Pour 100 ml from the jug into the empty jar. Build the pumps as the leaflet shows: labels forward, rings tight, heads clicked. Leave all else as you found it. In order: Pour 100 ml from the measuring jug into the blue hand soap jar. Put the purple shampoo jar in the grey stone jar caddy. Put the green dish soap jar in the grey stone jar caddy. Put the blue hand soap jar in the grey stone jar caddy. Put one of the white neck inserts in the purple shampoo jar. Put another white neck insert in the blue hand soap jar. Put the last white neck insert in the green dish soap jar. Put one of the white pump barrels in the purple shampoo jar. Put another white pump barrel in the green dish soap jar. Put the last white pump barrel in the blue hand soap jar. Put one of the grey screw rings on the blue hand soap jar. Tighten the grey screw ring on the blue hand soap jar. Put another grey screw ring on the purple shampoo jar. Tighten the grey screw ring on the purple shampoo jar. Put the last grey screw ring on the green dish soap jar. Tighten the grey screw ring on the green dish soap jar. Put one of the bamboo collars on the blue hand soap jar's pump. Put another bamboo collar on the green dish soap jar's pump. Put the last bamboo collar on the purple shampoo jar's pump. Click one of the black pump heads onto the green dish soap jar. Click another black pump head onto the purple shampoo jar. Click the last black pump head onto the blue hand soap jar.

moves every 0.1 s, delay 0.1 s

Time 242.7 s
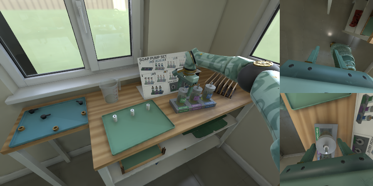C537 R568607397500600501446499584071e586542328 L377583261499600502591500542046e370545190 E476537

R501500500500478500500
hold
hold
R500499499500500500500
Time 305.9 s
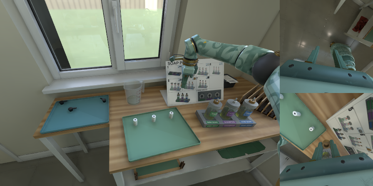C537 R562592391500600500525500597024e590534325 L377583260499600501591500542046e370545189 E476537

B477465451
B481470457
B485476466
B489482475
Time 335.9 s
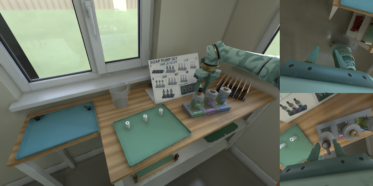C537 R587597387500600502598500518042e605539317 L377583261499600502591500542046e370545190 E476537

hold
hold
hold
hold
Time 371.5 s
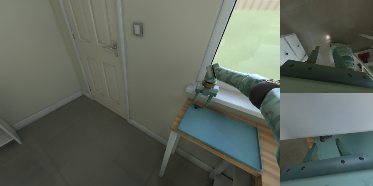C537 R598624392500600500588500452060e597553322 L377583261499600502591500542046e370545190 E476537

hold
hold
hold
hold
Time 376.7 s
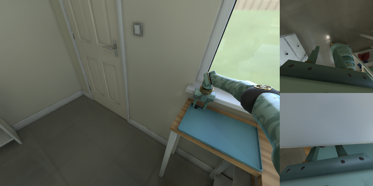C537 R598634392501600501590500455049e593559322 L377583261499600502591500542046e370545190 E476537

hold
hold
hold
R501492500
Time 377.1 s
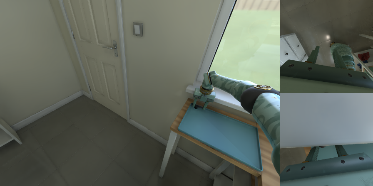C537 R598634392501600501590500455049e593559322 L377583261499600502591500542046e370545190 E476537

R501483500
R500469500
R500457499499501500500
R501445499499509500500
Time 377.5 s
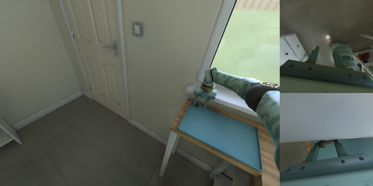C537 R598627392500600501589500455049e596555321 L377583261499600502591500542046e370545190 E476537

R501438499500518500500
R501436498500525500500
R501436498499529500500
R502439497499530500500
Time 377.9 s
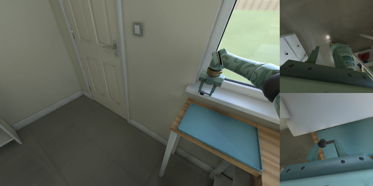C537 R598602392500600501577500436049e602544319 L377584261499600502591500542046e370545190 E476537

R503444497500528500500
R505455495500523500500
R507469493499517500500
R513488489499514500500
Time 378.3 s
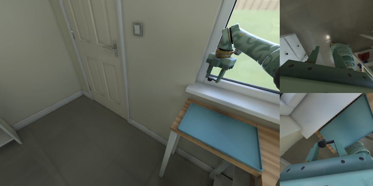C537 R599579390500600501546501411049e602535319 L377584261499600502591500542046e370545190 E476537

R517503485500514500500
R517508485500512500500
R513506488500508500500
R506504493500504500500
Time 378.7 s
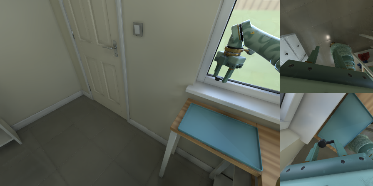C537 R606578385500600500527500404049e608535314 L377583261499600502591500542046e370545190 E476537

hold
hold
hold
hold
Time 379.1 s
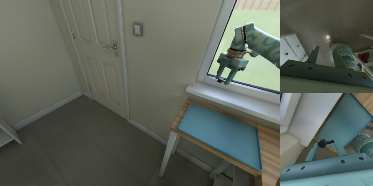C537 R607579383500600500523500403049e610536312 L377583261499600502591500542046e370545190 E476537

hold
B499500499
B496497491
R501499499 B491493478
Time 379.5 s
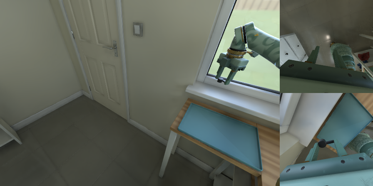C537 R607579383500600500524500403049e610536312 L377584261499600502591500542046e370545190 E476537

B484490463
B478486450
B473483440
B469481432
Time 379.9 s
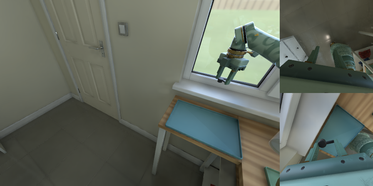C537 R607579383500600500524500403049e610536312 L377584261500600502591500542046e370545190 E476537

B467481427
B467481426
B468481429
B471482435
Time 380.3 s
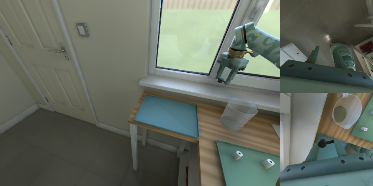C537 R607579383500600500524500403049e610536312 L377583261499600501591500542046e370545190 E476537

B475484442
B480487453
B485491467
B491495481
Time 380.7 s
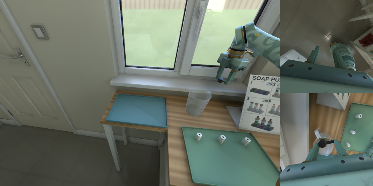C537 R607579383500600501524501403049e609536312 L377583261499600501591500542046e370545190 E476537

B497497491
B498494488
B494487474
B490480458
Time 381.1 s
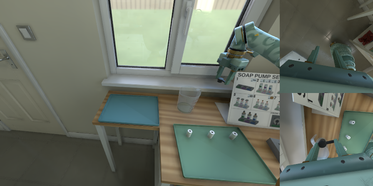C537 R607579383500600501524500403049e611536312 L377584261499600502591500543046e371545191 E476537

B487475446
B484471437
B483468431
B482466427
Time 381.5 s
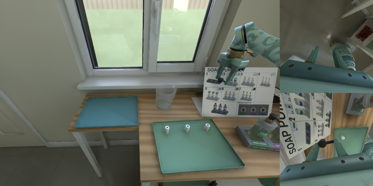C537 R607579383500600500524500403049e610536312 L377584261499600502591500542046e370545190 E476537

B481466426
B482468429
B484471437
B487475446
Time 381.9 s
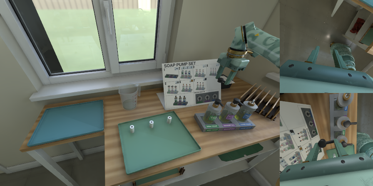C537 R607579383500600500524500403049e609536312 L377583260499600501591500542046e370545190 E476537

B490480458
B494487472
B497494486
hold
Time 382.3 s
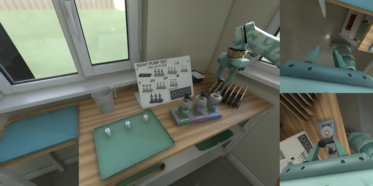C537 R607579383500600500524501403049e609536312 L377583260499600501591500542046e369545190 E476537

hold
hold
hold
hold
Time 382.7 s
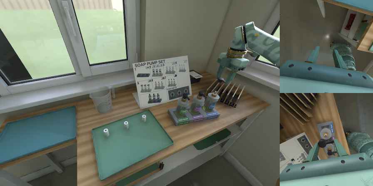C537 R607579383500600500524500403049e610536312 L377584261499600502591500542046e370545190 E476537

hold
hold
hold
hold
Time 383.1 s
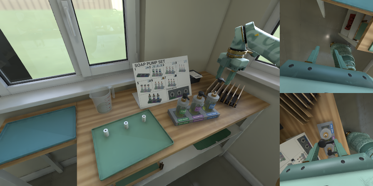C537 R607579383500600500524500403049e610536312 L377584261499600502591500542046e370545190 E476537

hold
hold
hold
hold
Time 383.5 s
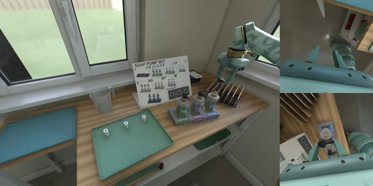C537 R607579383500600500524500403049e610536312 L377584261499600502591500542046e370545190 E476537

hold
hold
R499502495
R498506491
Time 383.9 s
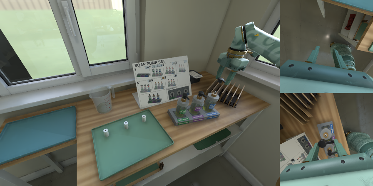C537 R607579383500600500524500403049e610536312 L377583261499600502591500542046e370545190 E476537

R498516492
R498523496500501500500
R499523498
R500516499
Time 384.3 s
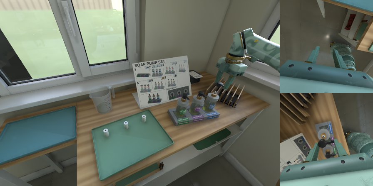C537 R607584381500600500523500403049e613539310 L377583261499600502591500542046e370545190 E476537

R501508499
hold
hold
hold
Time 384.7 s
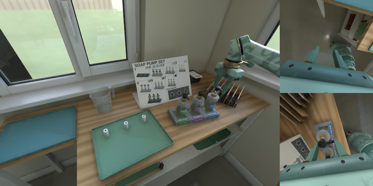C537 R607590380500600500523500403049e614540309 L377583261499600502591500542046e370545190 E476537

hold
hold
hold
hold
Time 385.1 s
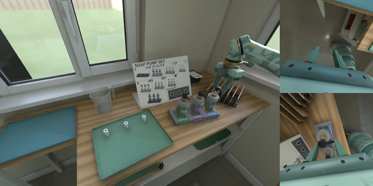C537 R607590380500600501523500403049e614540309 L377583261499600502591500542046e370545190 E476537

hold
hold
hold
hold
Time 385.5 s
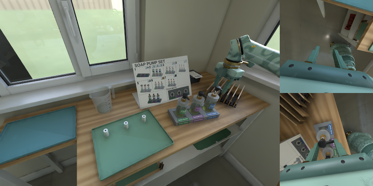C537 R607590380500600501523500403049e614540309 L377583261499600502591500542046e370545190 E476537

hold
hold
hold
hold
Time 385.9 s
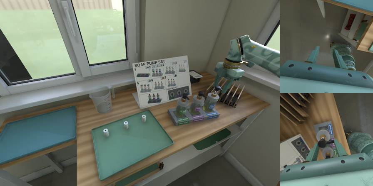C537 R607590380500600501523500403049e614540309 L377583261499600502591500542046e370545190 E476537

hold
R500501500
R500503500
R500505500
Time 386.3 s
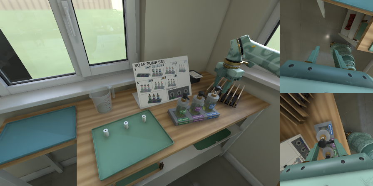C537 R607590380500600501523500403049e614540309 L377583261499600502591500542046e370545190 E476537

R500505500
R500505500
R500505500
R500504500
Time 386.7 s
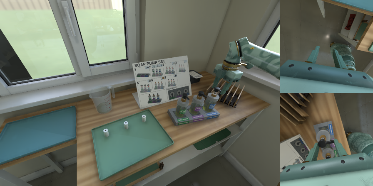C537 R606592381501600500523500403049e614541309 L377583261499600502591500542046e370545190 E476537

R500504499
R500503499500500499500
hold
R500500500500500500500
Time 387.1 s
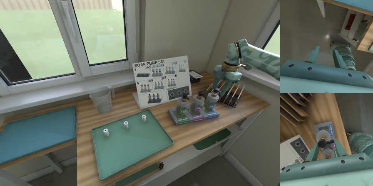C537 R606593381501600501523501403049e614541309 L377584261499600502591500542046e370545190 E476537

hold
hold
hold
hold
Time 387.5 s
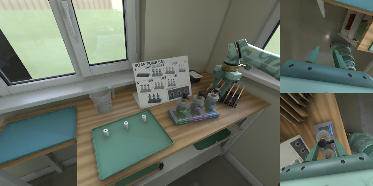C537 R606593381501600501523501403049e614541309 L377583261499600502591500542046e370545190 E476537

hold
hold
hold
R500503499
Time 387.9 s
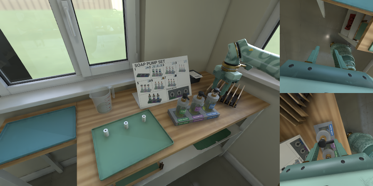C537 R606593381501600501523501403049e614541309 L377583261499600502591500542046e370545190 E476537

R500506499
R500509499
R501512499
R501514499
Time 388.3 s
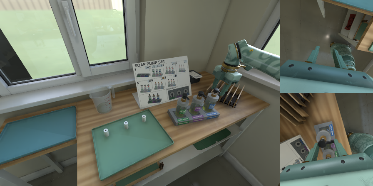C537 R607594381501600503522502403049e614542309 L377584261499600502591500542046e370545190 E476537

R501516499
hold
R500512499497500500500
R500509499
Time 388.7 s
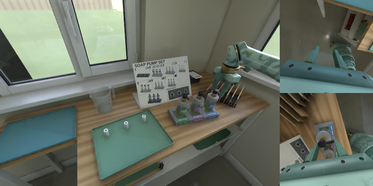C537 R607595381501600503523503403049e615542309 L377584261499600502591500542046e371545191 E476537

R501506499
R501503499
R500500499
hold
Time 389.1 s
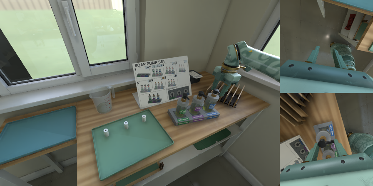C537 R607595381501600502522501403049e614542309 L377584261499600502591500542046e370545190 E476537

hold
R500500499
hold
hold
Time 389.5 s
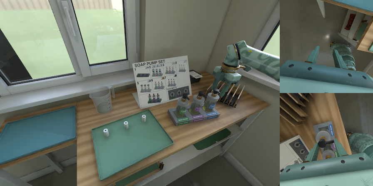C537 R606595381501600501523501403049e614542309 L377583261499600502591500542046e370545190 E476537

hold
R500500499500500500510
hold
hold
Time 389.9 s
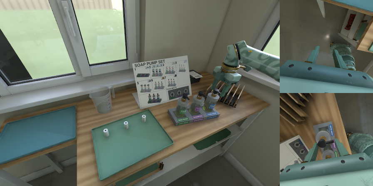C537 R606595381501600501523501403059e614542309 L377583261499600502591500542046e370545190 E476537

hold
hold
hold
hold
